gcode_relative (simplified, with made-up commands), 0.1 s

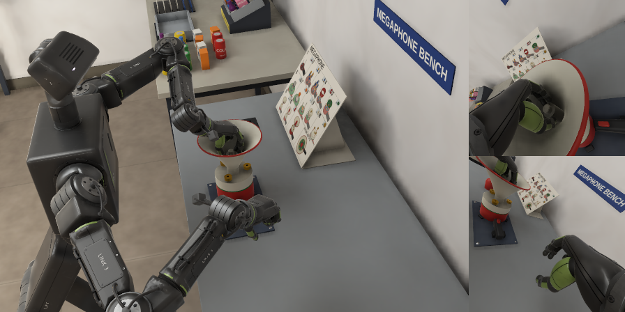R 450 -220 203, 15 15 -98, 69 69 21, 44, tips 15 17 124, 24 76 125, 7 77 125, -10 40 66, -21 39 59. L 437 152 177, 12 6 -99, -89 -44 -14, 32, tips 15 -22 125, 23 -69 125, 6 -69 125, -10 -40 66, -21 -39 59. Base. Camera 288 -1204 1163, 9 80 -59, 98 -18 -8

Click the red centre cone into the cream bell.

T1 G91 G1 X0.0 Y0.0 Z0.0 A0.0 B0.0 C0.0 S44.6
T2 G91 G1 X0.2 Y0.1 Z-1.0 A0.0 B0.0 C0.0 S26.9
T2 M100 (index) 0.0 1.1 0.0
T2 M100 (middle) 0.0 1.3 -0.7
